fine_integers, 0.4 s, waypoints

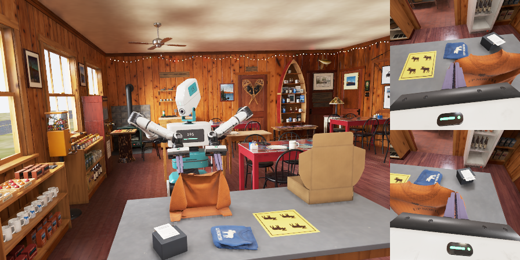R 582 -110 248, 79 0 -61, -3 -100 -5, 4. L 582 117 247, 79 -1 -61, 3 -100 5, 4. Base. Camera 1982 -195 672, -98 12 -13, 13 99 -4
58178,-10985,24785,-27973,796,-13687,350,58231,11679,24711,27949,665,13649,358,0,0,0

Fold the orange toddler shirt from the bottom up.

58924,-10973,26489,-27970,795,-13686,0,59070,11646,26427,27947,656,13650,0,34,0,0
